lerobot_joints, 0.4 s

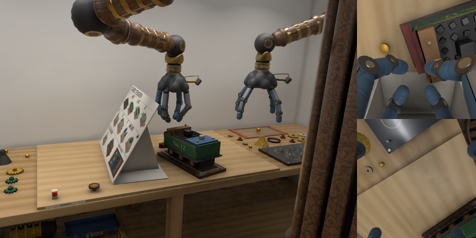R joints 48 91 -114 119 78 -69 -32, 568 -202 198, 0 0 -100, -24 97 0, 195, tips 0 -107 179, 107 0 179, 0 107 179, -107 0 179. L joints 39 76 -101 99 74 -82 103, 669 143 174, -1 0 -100, -75 -66 0, 42, tips 0 31 179, 31 0 179, 0 -31 179, -31 0 179. Torso joints 494. Base. Camera -449 611 479, 88 -39 -25, -40 -92 5
{"right_j1.pos": 48.4, "right_j2.pos": 91.0, "right_j3.pos": -114.1, "right_j4.pos": 118.6, "right_j5.pos": 78.3, "right_j6.pos": -68.5, "right_j7.pos": -31.7, "right_grip.pos": 100, "right_thumb_x.pos": 0.0, "right_thumb_y.pos": -107.4, "right_thumb_z.pos": 178.8, "right_index_x.pos": 107.1, "right_index_y.pos": 0.2, "right_index_z.pos": 179.0, "right_middle_x.pos": -0.2, "right_middle_y.pos": 107.1, "right_middle_z.pos": 179.0, "right_ring_x.pos": -107.3, "right_ring_y.pos": -0.1, "right_ring_z.pos": 179.1, "left_j1.pos": 39.3, "left_j2.pos": 75.7, "left_j3.pos": -101.3, "left_j4.pos": 98.7, "left_j5.pos": 74.1, "left_j6.pos": -81.6, "left_j7.pos": 103.4, "left_grip.pos": 22, "left_thumb_x.pos": 0.0, "left_thumb_y.pos": 30.8, "left_thumb_z.pos": 178.7, "left_index_x.pos": 31.3, "left_index_y.pos": 0.0, "left_index_z.pos": 179.1, "left_middle_x.pos": 0.0, "left_middle_y.pos": -30.9, "left_middle_z.pos": 179.1, "left_ring_x.pos": -30.9, "left_ring_y.pos": 0.5, "left_ring_z.pos": 179.1, "t1.pos": 493.9, "forward.pos": 0.0, "left.pos": 0.0, "turn_left.pos": 0.0}

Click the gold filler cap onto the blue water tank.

{"right_j1.pos": 48.4, "right_j2.pos": 91.0, "right_j3.pos": -114.1, "right_j4.pos": 118.6, "right_j5.pos": 78.3, "right_j6.pos": -68.5, "right_j7.pos": -31.7, "right_grip.pos": 100, "right_thumb_x.pos": 0.0, "right_thumb_y.pos": -107.8, "right_thumb_z.pos": 178.5, "right_index_x.pos": 106.6, "right_index_y.pos": 0.1, "right_index_z.pos": 179.0, "right_middle_x.pos": -0.2, "right_middle_y.pos": 107.2, "right_middle_z.pos": 178.9, "right_ring_x.pos": -107.0, "right_ring_y.pos": -0.1, "right_ring_z.pos": 178.8, "left_j1.pos": 35.0, "left_j2.pos": 73.8, "left_j3.pos": -99.9, "left_j4.pos": 87.2, "left_j5.pos": 73.6, "left_j6.pos": -79.8, "left_j7.pos": 108.1, "left_grip.pos": 22, "left_thumb_x.pos": 0.0, "left_thumb_y.pos": 30.9, "left_thumb_z.pos": 179.5, "left_index_x.pos": 30.7, "left_index_y.pos": -0.4, "left_index_z.pos": 179.1, "left_middle_x.pos": 0.0, "left_middle_y.pos": -31.1, "left_middle_z.pos": 179.1, "left_ring_x.pos": -30.5, "left_ring_y.pos": 0.5, "left_ring_z.pos": 179.1, "t1.pos": 493.6, "forward.pos": -0.1, "left.pos": 0.0, "turn_left.pos": 0.0}
